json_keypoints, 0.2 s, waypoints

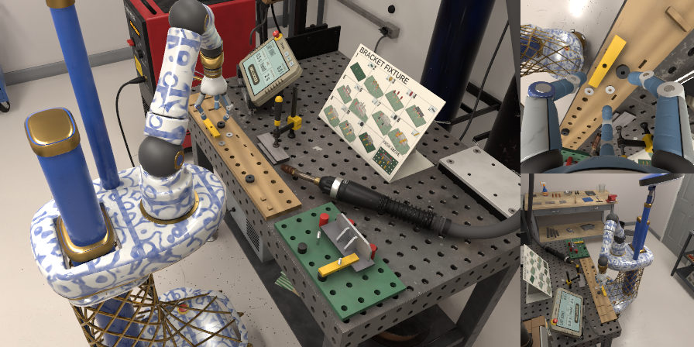R 355 352 100, -1 -2 -100, 100 0 -1, 68, tips 0 -42 147, 37 21 146, -36 21 147. Base. Camera -161 -922 1031, 36 66 -66, 88 -47 0
{"arm": {"points": [356.1, 353.3, 220.2, 310.3, 351.5, 100.9, 398.7, 351.6, 99.7], "thumb": [0.0, -42.1, 146.8], "index": [36.6, 21.3, 146.4], "middle": [-36.5, 21.0, 146.5]}, "base": [0.0, 0.0, 0.000]}

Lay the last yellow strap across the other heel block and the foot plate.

{"arm": {"points": [356.1, 366.0, 195.0, 311.0, 366.3, 75.4, 399.1, 364.2, 74.6], "thumb": [0.0, -42.0, 146.8], "index": [36.7, 21.3, 146.3], "middle": [-36.2, 20.7, 146.5]}}
